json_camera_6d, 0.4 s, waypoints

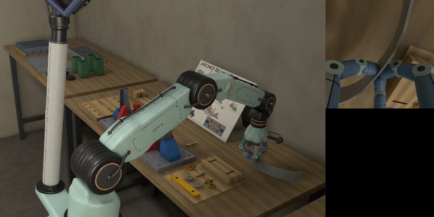R 354 199 1518, -4 92 40, -91 13 -39, 1, tips 0 -10 132, 3 5 131, -8 5 131. Base. Camera 1706, 4 -92 -40
{"arm": {"position": [0.354, 0.199, 1.518], "rotation": [0.403, 0.383, -0.831, -0.914, 0.125, -0.385], "gripper": 0.001, "thumb": [0.000, -0.010, 0.132], "index": [0.003, 0.005, 0.131], "middle": [-0.008, 0.005, 0.131]}, "base": [0.000, 0.000, 0.000]}

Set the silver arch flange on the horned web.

{"arm": {"position": [0.242, 0.114, 1.578], "rotation": [0.438, 0.370, -0.820, -0.865, 0.420, -0.273], "gripper": 0.014, "thumb": [0.000, 0.010, 0.116], "index": [-0.018, -0.011, 0.106], "middle": [0.013, -0.007, 0.108]}, "base": [0.000, 0.000, 0.000]}
